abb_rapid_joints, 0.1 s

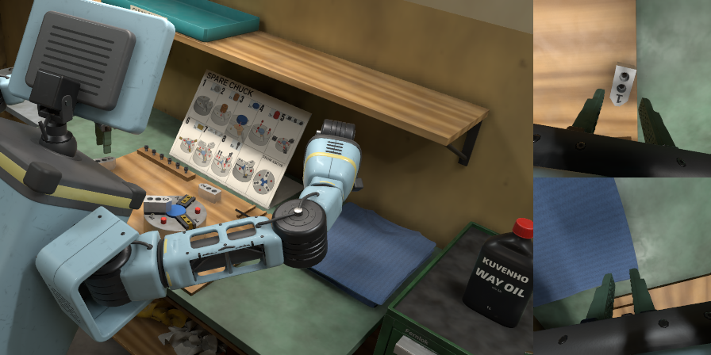R joints 138 43 -95 73 -80 100 -59, 600 -337 161, 0 -1 -100, -100 3 0, 22. L joints 121 66 -79 106 93 -100 -154, 485 367 90, 0 0 -100, 26 96 0, 47. Torso joints 352. Base. Camera -377 -901 893, 69 52 -50, 65 -75 11
T_ROB_R: MoveAbsJ [138.4,43.4,-95.4,72.8,-80.0,100.5,-58.6], vmax, fine, tool0;
T_ROB_R: g_MoveTo 21.5;
T_ROB_L: MoveAbsJ [121.3,65.6,-79.4,106.4,93.4,-100.3,-154.2], vmax, fine, tool0;
T_ROB_L: g_MoveTo 47.0;
Set_torso [352.3];
Set_base [0.0,0.0,0.0];

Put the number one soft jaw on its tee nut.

T_ROB_L: MoveAbsJ [120.5,65.7,-79.6,106.7,92.8,-99.5,-154.0], vmax, fine, tool0;
Set_base [-0.1,0.2,0.0];
